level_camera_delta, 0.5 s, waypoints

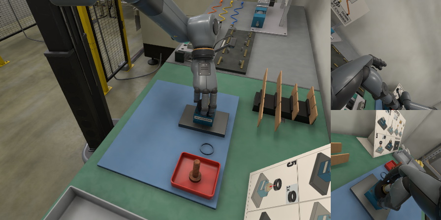R 113 430 474, 1 100 0, -6 0 -100, 48, tips 16 14 124, 26 79 125, 6 78 125, -14 43 56. L 83 225 1070, -6 -17 -98, -100 0 6, 96, tips 17 13 122, 29 -106 123, 6 -107 125, -18 -107 121. Base. Camera 1379, -2 69 72, 100 3 0

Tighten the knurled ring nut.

R500500500500540500485t503531493i499483497m500485496r500500500 L500500499 B500500500
